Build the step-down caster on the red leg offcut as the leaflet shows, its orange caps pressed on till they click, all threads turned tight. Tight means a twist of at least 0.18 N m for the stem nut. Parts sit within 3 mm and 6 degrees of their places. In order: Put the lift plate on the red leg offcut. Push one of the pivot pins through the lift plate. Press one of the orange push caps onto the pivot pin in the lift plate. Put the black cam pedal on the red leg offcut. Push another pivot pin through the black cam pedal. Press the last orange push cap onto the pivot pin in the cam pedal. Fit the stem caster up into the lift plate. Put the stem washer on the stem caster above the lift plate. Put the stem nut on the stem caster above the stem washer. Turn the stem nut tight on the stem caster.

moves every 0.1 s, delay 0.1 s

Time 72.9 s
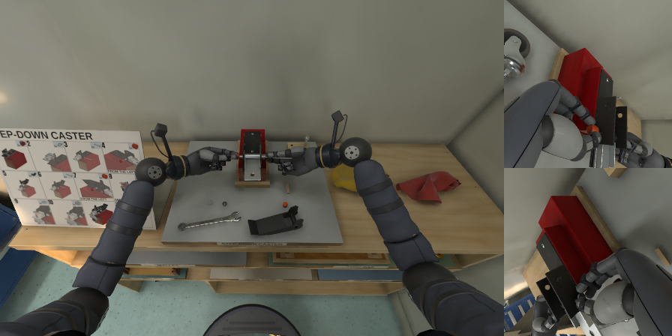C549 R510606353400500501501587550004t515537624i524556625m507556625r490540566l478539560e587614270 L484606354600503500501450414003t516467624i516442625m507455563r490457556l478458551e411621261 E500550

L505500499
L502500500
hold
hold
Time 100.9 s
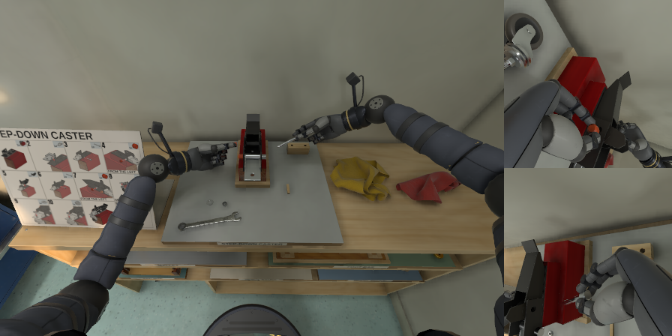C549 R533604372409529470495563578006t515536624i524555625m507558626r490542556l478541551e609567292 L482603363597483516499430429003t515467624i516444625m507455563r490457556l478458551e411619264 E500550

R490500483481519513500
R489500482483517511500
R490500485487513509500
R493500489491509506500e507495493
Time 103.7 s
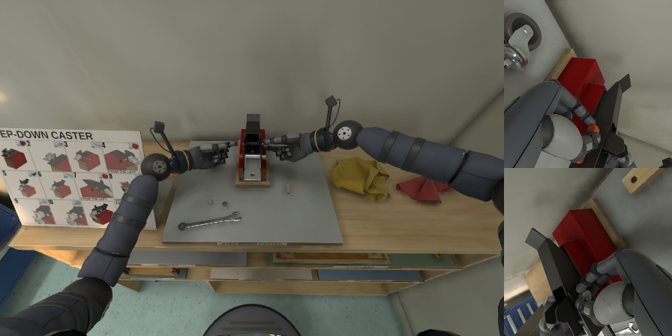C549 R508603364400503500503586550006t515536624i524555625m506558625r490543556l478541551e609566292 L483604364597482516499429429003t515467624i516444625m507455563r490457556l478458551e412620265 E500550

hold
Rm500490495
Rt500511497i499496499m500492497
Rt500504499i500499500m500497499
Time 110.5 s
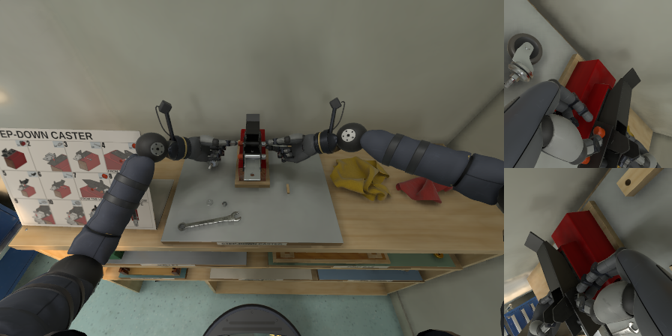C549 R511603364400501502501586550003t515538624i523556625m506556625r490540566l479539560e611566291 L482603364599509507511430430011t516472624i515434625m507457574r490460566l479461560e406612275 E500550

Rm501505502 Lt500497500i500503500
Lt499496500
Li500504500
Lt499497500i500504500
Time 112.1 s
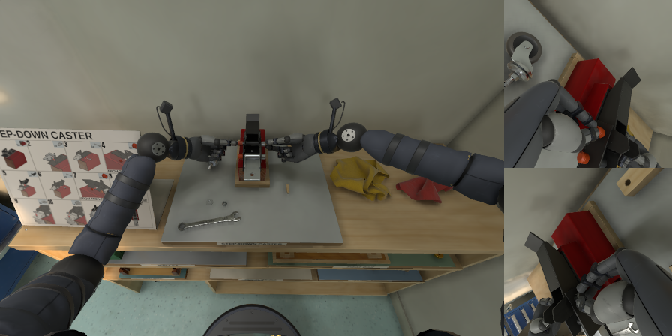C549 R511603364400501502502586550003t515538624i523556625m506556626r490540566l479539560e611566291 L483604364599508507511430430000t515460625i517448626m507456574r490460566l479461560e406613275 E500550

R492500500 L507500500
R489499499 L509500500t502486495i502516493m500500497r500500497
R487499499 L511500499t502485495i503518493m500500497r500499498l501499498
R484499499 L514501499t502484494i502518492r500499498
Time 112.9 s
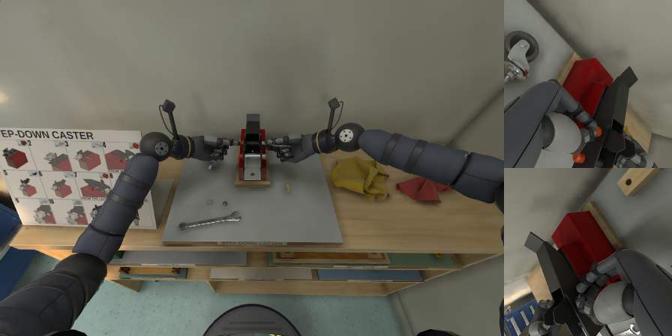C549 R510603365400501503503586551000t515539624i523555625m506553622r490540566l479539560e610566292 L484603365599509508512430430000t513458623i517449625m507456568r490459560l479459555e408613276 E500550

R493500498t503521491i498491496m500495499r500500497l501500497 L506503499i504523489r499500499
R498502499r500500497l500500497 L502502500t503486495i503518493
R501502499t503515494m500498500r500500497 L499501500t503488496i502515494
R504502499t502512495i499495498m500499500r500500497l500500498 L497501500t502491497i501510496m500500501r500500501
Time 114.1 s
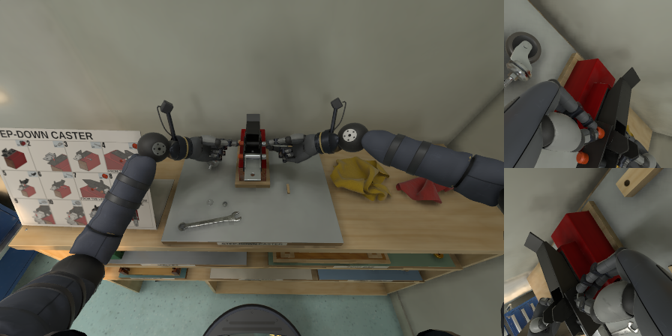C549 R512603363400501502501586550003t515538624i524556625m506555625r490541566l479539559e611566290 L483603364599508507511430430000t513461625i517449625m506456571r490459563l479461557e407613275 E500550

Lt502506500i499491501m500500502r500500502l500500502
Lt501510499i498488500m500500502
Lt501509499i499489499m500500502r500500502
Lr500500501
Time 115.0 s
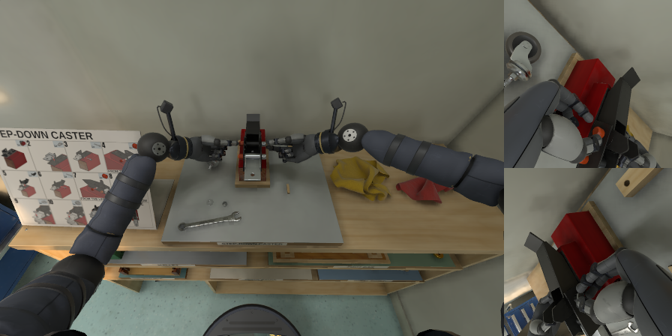C549 R512603363400501502501586550003t515538624i524556625m506555625r490540566l479539559e611566290 L483603364599508507511430430009t515471624i515436625m506456574r490459566l478461559e407613275 E500550

L508499500
L508499499
L505500499
hold
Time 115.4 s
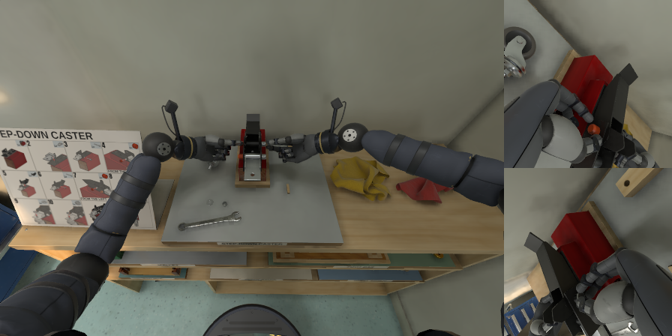C549 R512603363400501502501586550003t515538624i524556625m506555625r490540566l479539559e611566290 L487603364599508507511430430009t515471624i515436625m506456574r490459566l478461559e409613276 E500550

hold
Lt500496500i500502500
Lt500495500i500504500
Lt500495500
Lt500495500i500504500
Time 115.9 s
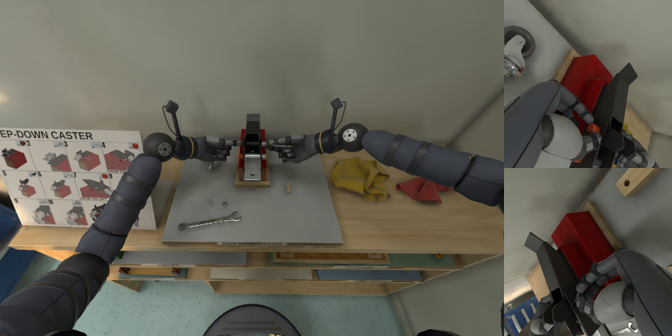C549 R512603363400501502501586550003t515538624i524556625m506555625r490540566l479539559e611566290 L487603364599508507511430430005t515468624i516438625m506456574r490459566l478461559e409613276 E500550

Lt500501500i501504500
Lt500496499i500503499
Lt500492497i501507497m500500497r500500498l501500498
Lt501487496i501509497r500500497
Lm500500497r500500497l501500497
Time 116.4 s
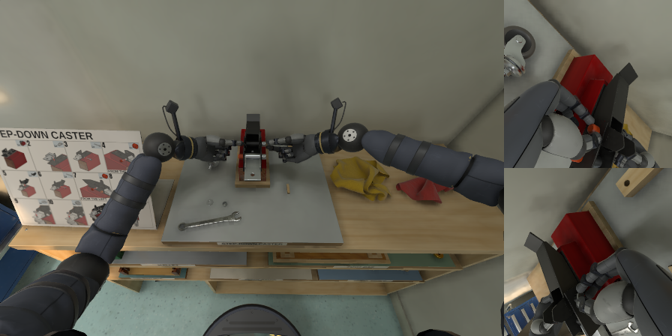C549 R512603363400501502501586550003t515538624i524556625m506555625r490540566l479539559e611566290 L487603364599508507511430430003t515467625i516441625m506456574r490459566l478461559e409613276 E500550

L498500500i502509497m500500497r500500497
L496500500i502510497m500500497r500500497l501500498
L496500500m500500497r500500497l500500498
hold
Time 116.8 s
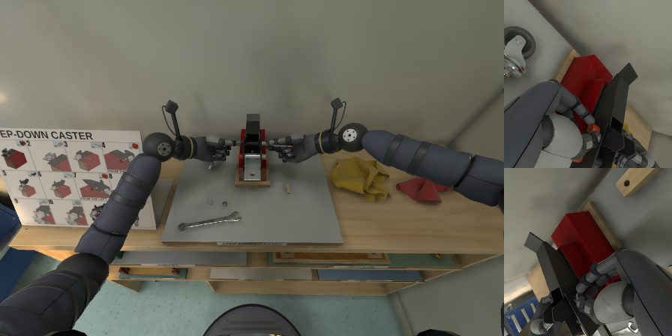C549 R512603363400500502501586550003t515538624i524556625m506555625r490540566l479539559e611566290 L486603364599508507511430430002t515466624i516441625m506456570r490459561l479460556e408613276 E500550

Lm500500497r500499497l500500498
hold
R501500500t500503500i500496500m500497500 Lm500500497r500499497l500499498
R511500500t500505500i500495500m500495500
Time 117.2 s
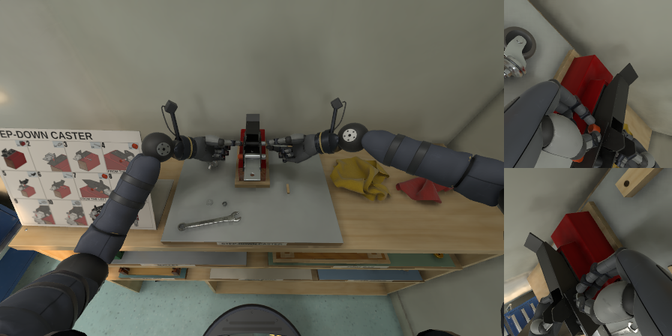C549 R511603363400500502501586550003t515538624i524556625m506555625r490540566l479539559e611566290 L486603364599508507511430430002t515466624i516441625m506456566r490459558l479460553e408613275 E500550

R522500499 Lm500500497r500499498l500499499
R528500498t500503499i499497499m500498499
R526499499t501514495i498492497m500493496r500500498l500500499
R516500500t502519492i497490496m499491495r500500497l500500497 Lm500499499r499499500l500499499
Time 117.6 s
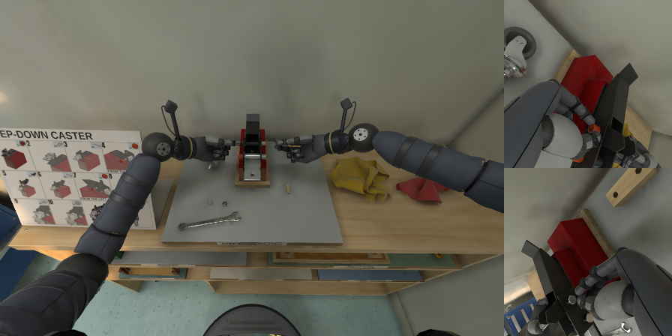C549 R519603363400500502501586550000t515541624i524551626m506551625r490540566l479539559e615567286 L486603364599508507511430430002t516466624i516441625m506456563r490458556l478459552e408613275 E500550

Rt501510497i499495498m500495498l501500497
Rt501502500i499498500m500499500r500500497l501501497
Rr500500497l501500498
Ri499498499r500500497l500500498
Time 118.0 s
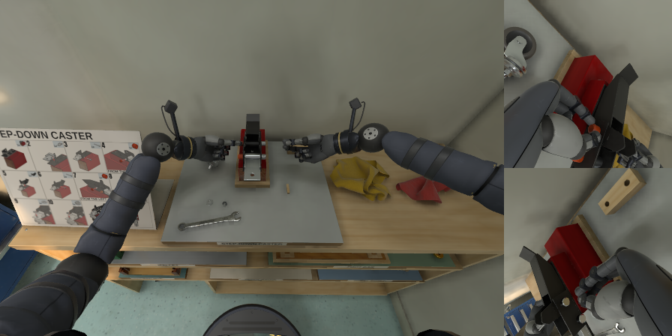C549 R524603363400500502501586550000t515543624i524550625m506551625r490540563l479539556e616568284 L486603364599508507511430430002t516466624i516441625m506455562r490457556l478458551e408613275 E500550

Rt500503499r499501499l500501499
Ri500499500l500501501
Rt500498500i501506502m500498498r500501501
Rt500482503i502525505m499490486r500500501
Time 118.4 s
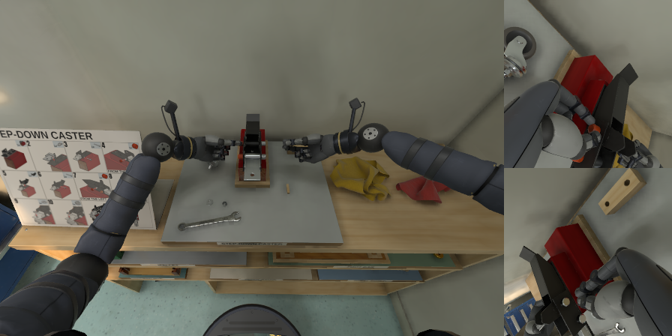C549 R524603363400500502501586550000t514541625i523548625m506551625r490541561l479540555e616568284 L486603364599508507511430430002t516466624i516441625m506455562r490457556l478458551e408613275 E500550

Rt498463502i498541502m499487468r500500502l500499501
Rt500457499i494542499m500495457r500500502l500500502
Rt502469497i494529497m501504467r500500502l500500502
Rt502480496i495519496r500500502l500500502
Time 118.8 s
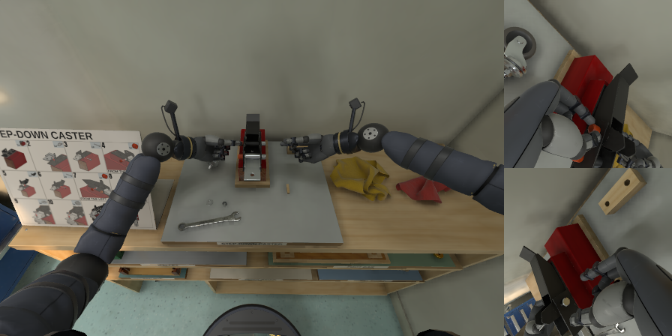C549 R524603363400500502501586550039t513508627i522585629m505538591r490541563l479540557e616568284 L486603364599508507511430430002t516466624i516441625m506455562r490457556l478458551e408613275 E500550

Ri496511496r500500502
Rm500501499
Rm500500499r500499501l500499501
Rt500503501i499497501r500499501 Lt501491497i500507497
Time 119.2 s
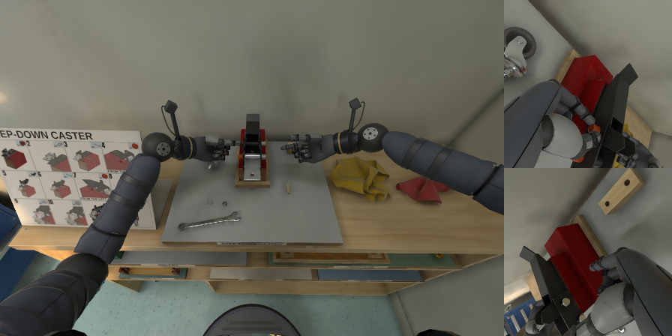C549 R524603363400500502501586550069t515488623i516602625m506544575r490541565l478540559e616568284 L486603364599508507511430430002t516466624i516441625m506455562r490457556l478458551e408613275 E500550

Rt500511501i500489500 Lt500497499i500503499
Ri500490500 Lt500501500i500499500
Rt500512500i500491499l501500500 Lt500502500i501498500
Rt499505500i499497500 Lt500503500i500497500
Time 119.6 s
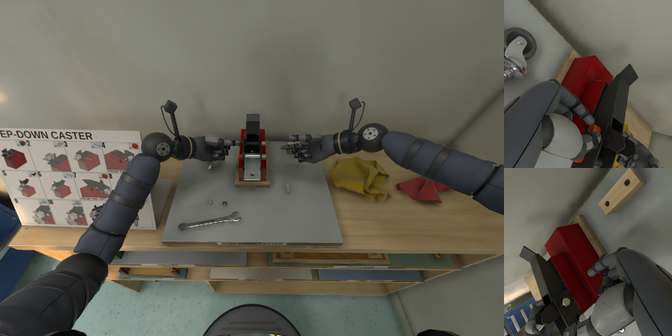C549 R524603363400500502501586550053t516499625i515591626m506543574r490540566l478539559e616568284 L486603364599508507511430430004t516467624i516440625m506455562r490457556l478458551e408613275 E500550

Rt500505500i500498500 Lt500504500i500496500
Rt500504500i500496500 Li499496500m500500502r500501502l500501501
Rt501514500i501485500m500500498r500501498l500500499 Lm500501507r500500504l501503503
R499499500t500503500i500497500m500501500r500501500l500500501 L499500500m500501508r500501504l500501504
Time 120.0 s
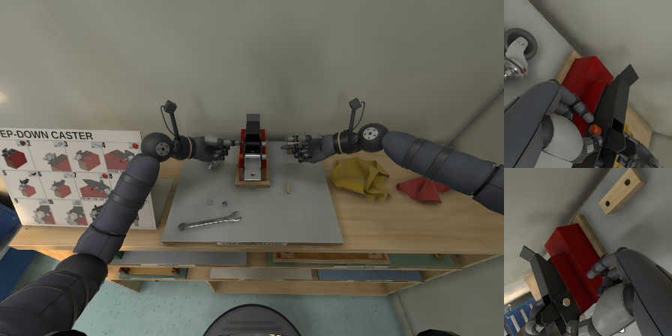C549 R524603363400500502501586550044t515506625i515585626m506543574r490540566l479539559e616568284 L485603364599508507511430430010t515471624i516436625m506455563r490458557l478459552e408613275 E500550

R494492501503497498500t500498500i500505500m500500501r500500501l500500501e498493505 L491500499501501501500m500501506r501503504l501501503
R486482502507493495500m500500501 L481500497502503504500m500499503r500502504l500499504
R476470504513486490500 L474503487505506510500m500500502r500502503
R469463505518480486500 L473506475508510516500m500500502r500500502l500500503
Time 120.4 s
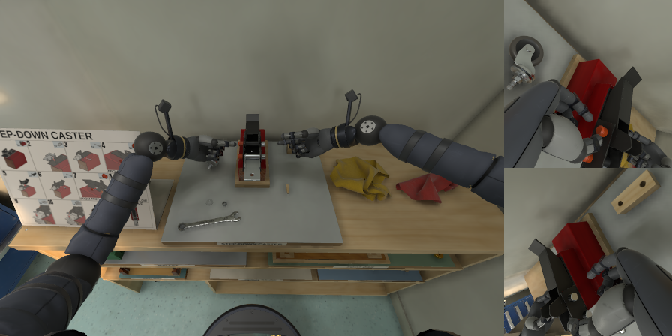C549 R520598364400506494502582557043t515507625i515587626m506544574r490540566l479539560e615565286 L480604363599513504512432428011t515471624i516435625m507456571r490460563l478460557e405612275 E500550

R467459505522476484500 L475508465510513523500m500500502r500500502
R467461504524474483500 L479509460513516529500m500500502
R466466504524474483500e467472530 L483510459514517532500r500500502
R465472505524474483500 L486510460513517532500r500499501l501501501
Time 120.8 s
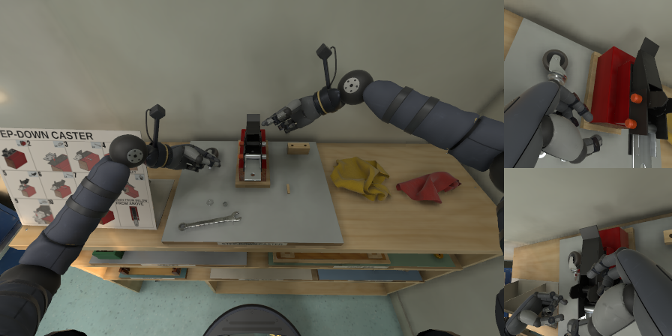C549 R508584365410532469496563578044t515507625i515587626m506544574r490540566l479539560e605557298 L471608349590543492517448416010t515471624i516435625m507456573r490460565l478460559e391606269 E500550

R463480504524474483500 L485511462513517532500
R461488503523475483500 L483514464513516533500
R461498502524475483500 L481517467512515533500
R463508502524474483500 L478521469512514533500
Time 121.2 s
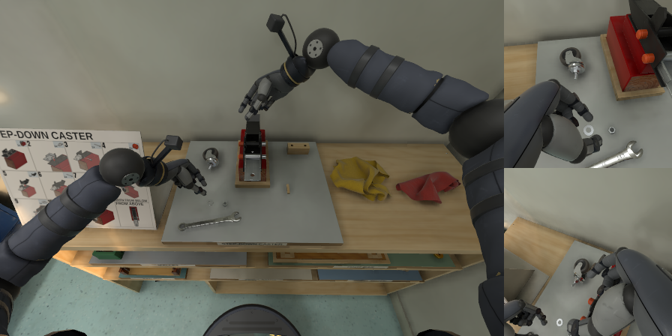C549 R491576366442569457472533590044t515507625i515587626m506544574r490540566l479539560e588547310 L461616331550586487513478403010t515472624i516435625m507456574r490460566l479461560e381597265 E500550

R466517501524474483500 L474525473511513531500
R470522500524474483500e464492509 L472527477510511527500
R473527499523473483500 L476523485507508520500
R476529498523473483500 L482517492505505512500
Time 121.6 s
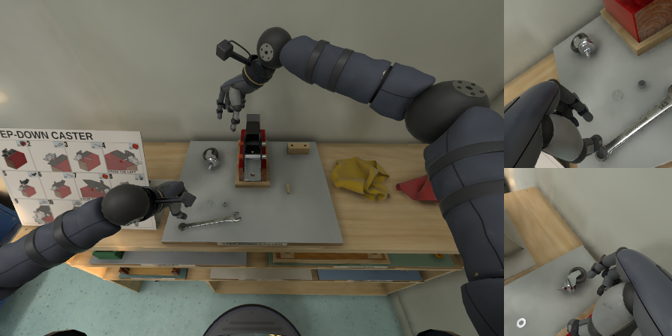C549 R480584367475591467446515583044t515507625i515587626m506544574r490540566l479539560e570543316 L449626321511599496502496400010t515471624i516435625m507456574r490460566l479461560e374592259 E500550

R477533498523474484500 L490510497502502505500
R478534498524473484500
R477537498524473483500
R476540497523473483500e470505500 L501499500500500500500
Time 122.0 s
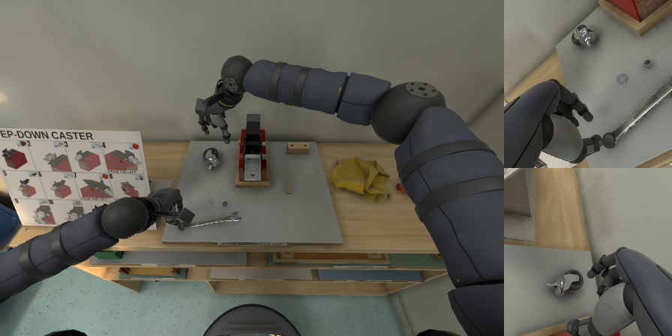C549 R469600368511599503417508555044t515507625i515587626m506544574r490540566l479539560e557544318 L444631319500600500498500400010t515472624i516435625m507456574r490460566l479461560e372590255 E500550

R475543497521475485500e470514499 L500500500e500501500
R476543498520477486500e473530497 L500500500e500499501
R481536498515482489500e480534496
R487525499509489493500e487527495
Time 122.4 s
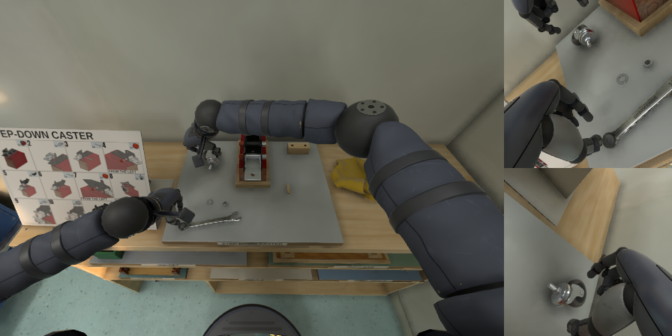C549 R460618368526589539405517525044t515507625i515587626m506544574r490540566l479539560e545552317 L444631319500600500498500400010t515472624i516435625m507456574r490460566l479461560e372590256 E500550

R494513500504495497500
hold
R500500500
hold
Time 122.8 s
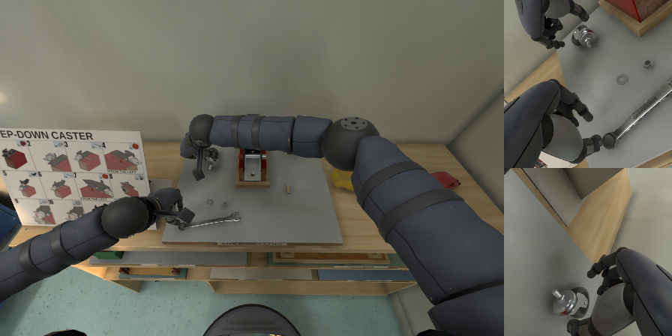C549 R457623369526585546404520519044t515507625i515587626m506544574r490540566l479539560e540559316 L444631319500600500498500400010t515472624i516435625m507456574r490460566l479461560e372590256 E500550

hold
Lt499504501i499495501
Lt499515502i498482502
Lt499529501i499469501
Lt500534498i500468497
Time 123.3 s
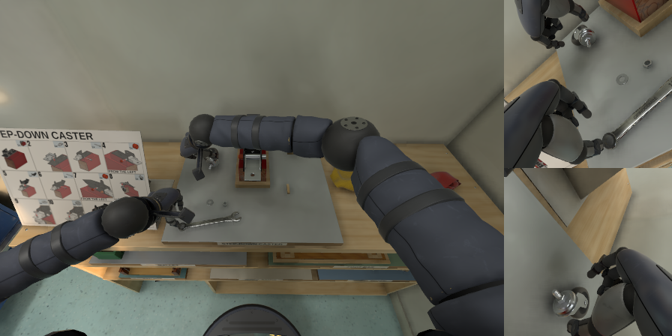C549 R457623369526585545404519519044t515507625i515587626m506544574r490540566l479539560e540559316 L444631319500600500498500400026t514481626i514422627m507456574r490460566l479461560e372590256 E500550

Lt501526496i502479496
Lt501513497i501491497
hold
hold
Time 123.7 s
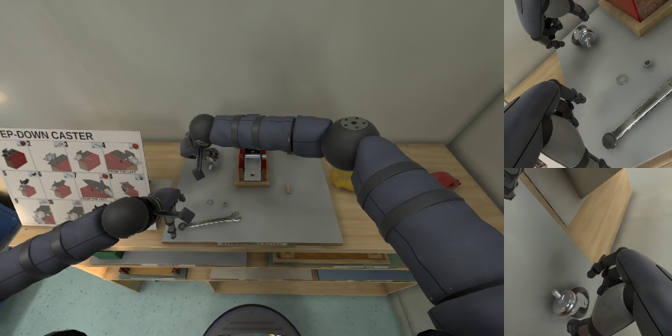C549 R457622369526585545404519519044t515507625i515587626m506544574r490540566l479539560e540559316 L444631319500600500498500400069t515512623i515399625m507456574r490460566l479461560e372590256 E500550

hold
R503509503501500500500e503512498
R506518507501501500500e503523496
R508523510e501526495
R508523512e500523494
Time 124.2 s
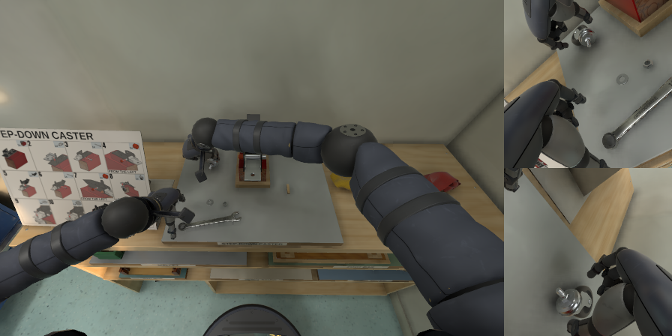C549 R458626370527585546404519520044t515507625i515587626m506544574r490540566l479539560e541564316 L444631319500600500498500400069t515512623i515399625m507456574r490460566l479461560e372590256 E500550

R506519509e500517495
R504512506
R502506503
hold
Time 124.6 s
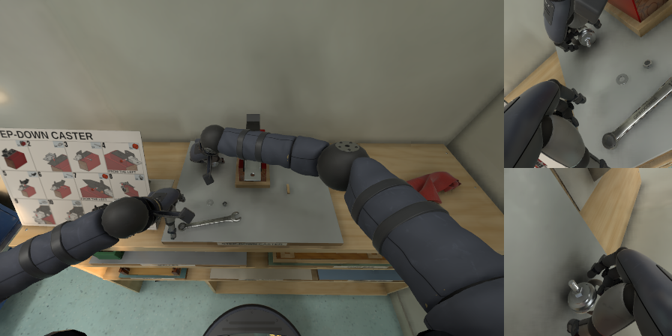C549 R461634374527585546404519520044t515507625i515587626m506544574r490540566l479539560e540571313 L444631319500600500498500400069t515512623i515399625m507456574r490460566l479461560e372590256 E500550

hold
hold
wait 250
Rt500504500i500496500 Lt500488501i500507500
Lt500484500i500511500
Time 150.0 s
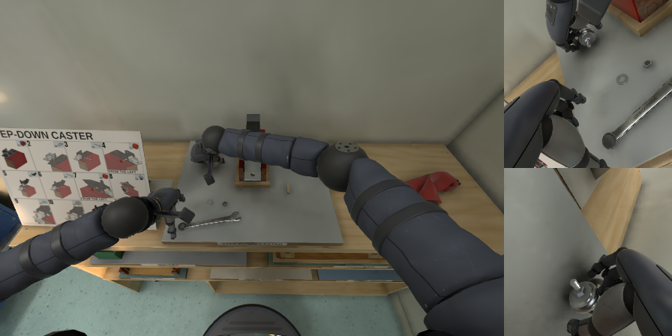C549 R461635374527585546404519520044t515507625i515587626m506544574r490540566l479539560e540571313 L444631319500600500498500400069t515512623i515399625m507456574r490460566l479461560e372590256 E500550

Rt500504500i500496500 Lt500485497i500511499
Rt500503500i500496500 Lt500489492i500511489
Rt500503500i500496500 Lt501488484i501512482
Rt500503500i500496500 Lt500490486i501510485
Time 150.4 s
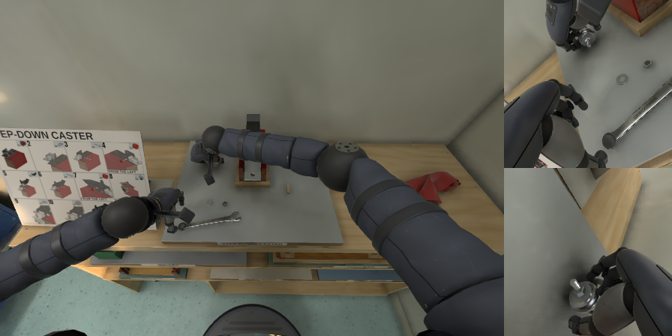C549 R461635374527585546404519520036t515511625i515581626m506544574r490540566l479539560e540571313 L444631319500600500498500400039t516491618i515417619m507456574r490460566l479461560e372590256 E500550

Rt500503500i500495500 Lt500489491i501509493
Rt500504500i500495500 Lt499499499i500501500
Rt500504500i500494500 Lt500499499i500502499
Rt500504500i500494500 Lt500499499i500503499
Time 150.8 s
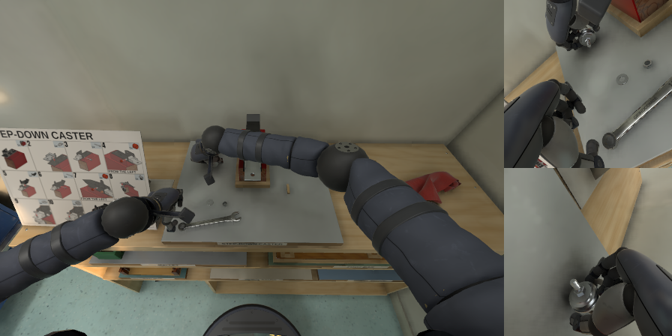C549 R461635374527585546404519520029t515516625i515576626m506544574r490540566l479539560e540571313 L444631319500600500498500400026t516482608i516425608m507456574r490460566l479461560e372590256 E500550

Rt500504500i500499500 Lt501494498i501507498m500500498r500500498l500499498
Ri500496499 Lt501497500i500501500m500500501r500501500l500499500
Rt501510498i501489497m500500498r500500498l500500498 Lt500497499i500503499m499500500r500500499l500500499
Rt501517497i502482496m500500497r500500497l501500497 Lt500501500i500498501m500500501r500500501l500501501
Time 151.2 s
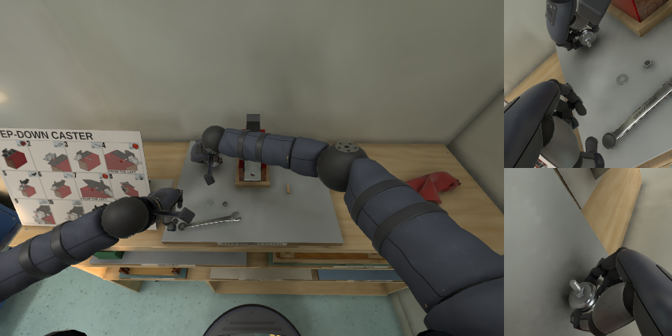C549 R461635374527585546404519520027t515517625i515574626m506544574r490540566l479539560e540571313 L444631319500600500498500400019t517478606i517430607m507456573r490460565l479460559e372590256 E500550

R499495499t501519496i502481496m500500497r500500497 L500500499500503500500t500500501i500499501
R497485496500500501500t501519496i502481496m500500497r500500497l501501497 L500500496500509500500t501500501
R497473490499504504500m500500497r500500497 L500500492500516500500
R499462479496510510500m500500497r500500497l500500498 L500499490500523500500
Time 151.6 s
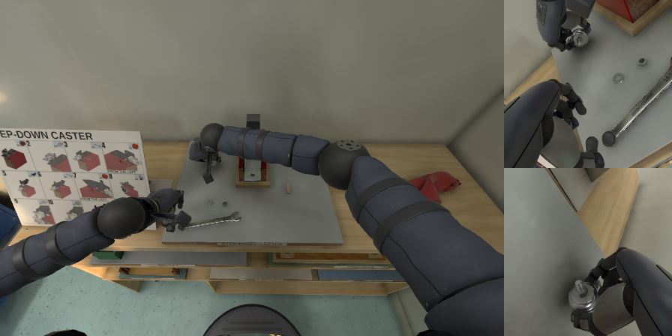C549 R460631373526585545404518521025t516519624i516572626m506544570r490540562l479540556e541570314 L444631318500600500488500401019t517477607i517429608m507456574r490460566l478461559e371588255 E500550

R503462469494516516500i502480495m500500497r500500497l500500498 L500499490500524500500
R507471461493520520500 L501499492500520500500
R511483458492522522500m500500497r500501497l500501498e538516495 L501500495500513500500
R512490459492522523500
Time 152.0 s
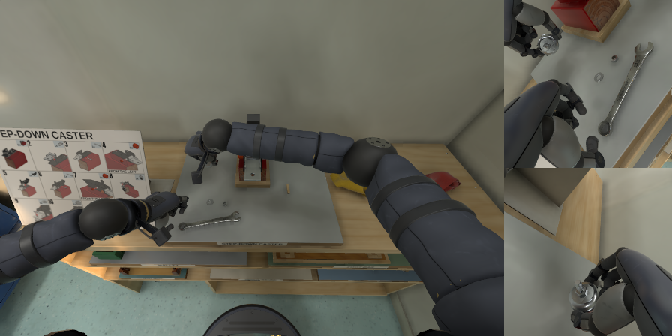C549 R461618359513594533410497544025t516519624i516572626m506544567r490540559l479540554e553570315 L444631315500600500458500409019t517477607i517429608m507456574r490460566l478461560e365578251 E500550

R512495460492522523500m500500497l500501498 L500500499
R512498461492522523500m500501498r499501499
R512500463492522523500
R512501464492522523500
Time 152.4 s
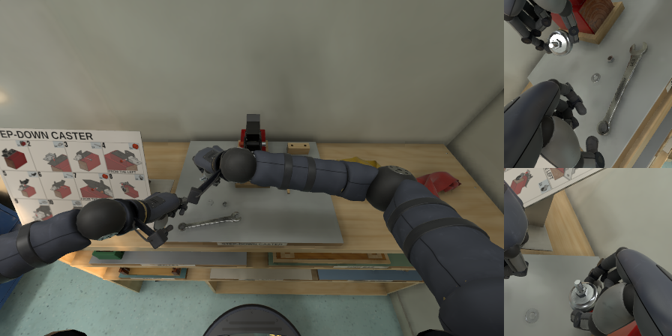C549 R466616341488597521434476571025t516519624i516572626m506544563r490541557l478541552e567583308 L444631314500600500456500410019t517477607i517429608m507456574r490460566l478461560e364577250 E500550

R512502464492522523500r500501499l500501499
R512503464493522523500e512541464
R513503464493522523500e510539460
R515503464493522523500e508538455
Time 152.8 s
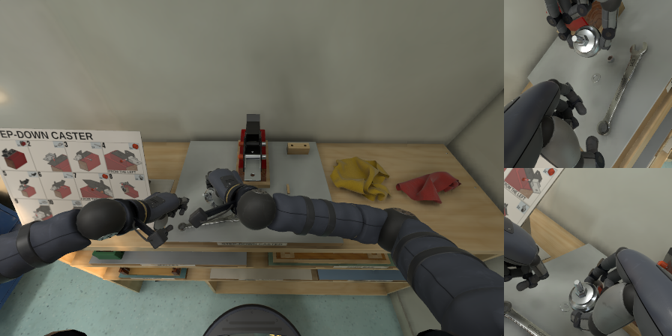C549 R470617325461590519472468590025t516518624i515572626m506545563r490542556l478542551e574601294 L444631314500600500456500410019t517477607i517429608m507456574r490460566l478461560e364577250 E500550

R520504466493522523500e511535450
R526505472494522523500e517528447
R532506484494522522500e523519450
R535507502494521522500e525509457
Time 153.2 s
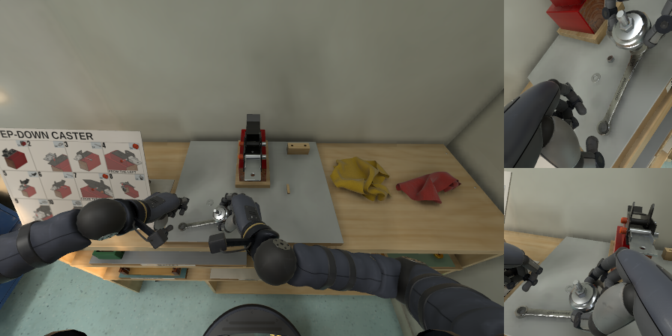C549 R479618313440575528513475596025t515518624i515572626m506545563r490542556l478542551e579616273 L444631314500600500456500410019t517477607i517429608m507456574r490460566l478461560e364577251 E500550

R535507520494521522500e523503467
R533507533495521522500e517500478
R528505536496518519500
R521503530497513513500
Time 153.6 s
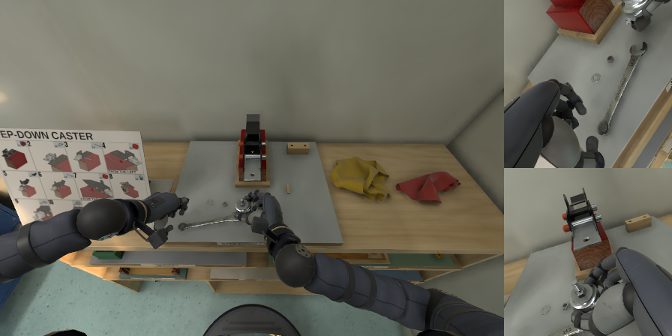C549 R493620323429556543548493588025t515518624i515572626m506545563r490542556l478542551e589618258 L444631314500600500456500410019t517477607i517429608m507456574r490460566l478461560e364577251 E500550

R513502519498507507500
R505501508499503503500
hold
R500499499
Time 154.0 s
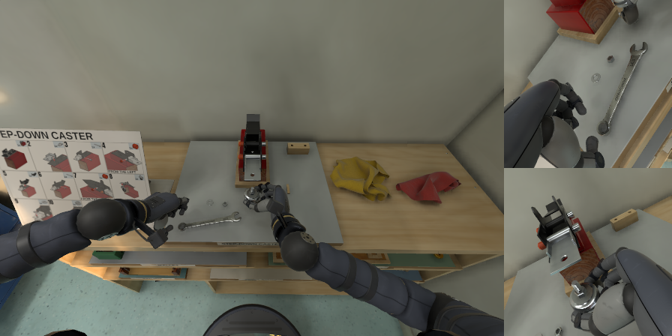C549 R498621330428550548556501583025t515519624i515572626m506545563r490542556l478542551e590618256 L444631314500600500456500410019t517477607i517429608m507456574r490460566l478461560e364577251 E500550

hold
R500499503500500499500
R501498510499500498500
R501496515498499498500
